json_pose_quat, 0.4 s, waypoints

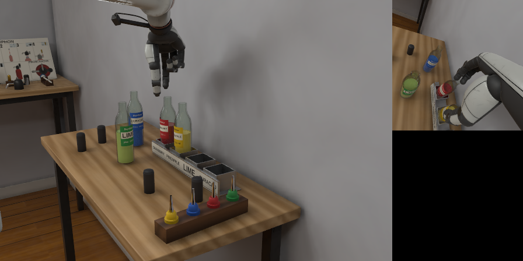R 685 3 257, 1 0 -100, 59 81 0, 84, tips 22 14 176, 33 119 178, 9 119 178, -14 57 93, -31 56 84. Base. Camera 91 -1099 507, 53 80 -30, 83 -55 -1
{"arm": {"position": [0.685, 0.003, 0.257], "rotation": [0.005, 0.311, 0.950, -0.001], "gripper": 0.084, "thumb": [0.022, 0.014, 0.176], "index": [0.033, 0.119, 0.178], "middle": [0.009, 0.119, 0.178], "ring": [-0.014, 0.057, 0.093], "little": [-0.031, 0.056, 0.084]}, "base": [0.000, 0.000, 0.000]}

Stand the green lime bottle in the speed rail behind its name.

{"arm": {"position": [0.598, 0.080, 0.252], "rotation": [-0.001, 0.203, 0.979, -0.002], "little": [-0.030, 0.055, 0.085]}}
